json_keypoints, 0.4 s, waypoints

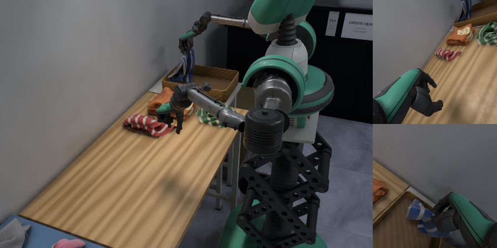R 595 -482 198, 0 0 -100, 100 -3 0, 0, tips 13 44 122, 19 60 125, 5 59 125, -13 55 122, -27 56 109. L 364 261 232, 0 0 -100, -86 51 0, 22, tips 15 -21 124, 15 -72 126, 6 -44 74, -10 -40 66, -22 -39 60. Base. Camera -94 1291 978, 31 -78 -55, -94 -35 -3
{"right": {"points": [594.5, -482.4, 318.4, 584.9, -482.0, 198.4, 604.9, -482.7, 198.4], "thumb": [13.1, 44.5, 121.7], "index": [18.8, 59.7, 124.7], "middle": [4.8, 59.2, 124.8], "ring": [-12.8, 54.5, 121.7], "little": [-27.1, 55.9, 109.0]}, "left": {"points": [364.6, 262.0, 352.2, 346.3, 272.1, 232.2, 382.1, 250.8, 232.1], "thumb": [14.8, -21.4, 124.1], "index": [15.4, -72.4, 125.5], "middle": [6.1, -43.7, 74.3], "ring": [-9.8, -40.2, 66.1], "little": [-21.6, -39.0, 59.6]}, "base": [0.0, 0.0, 0.000]}

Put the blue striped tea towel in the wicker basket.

{"right": {"points": [475.1, -480.4, 214.3, 465.0, -479.7, 94.3, 484.9, -480.3, 94.3], "thumb": [19.7, 70.8, 107.5], "index": [19.6, 40.5, 116.8], "middle": [4.9, 49.9, 120.6], "ring": [-12.7, 53.7, 121.2], "little": [-27.0, 55.8, 109.0]}, "left": {"points": [364.7, 262.2, 352.1, 346.3, 272.4, 232.2, 382.3, 251.0, 232.1], "thumb": [14.9, -21.2, 124.2], "index": [15.3, -72.5, 125.5], "middle": [6.1, -43.7, 74.1], "ring": [-9.9, -40.3, 66.0], "little": [-21.4, -39.0, 59.7]}}
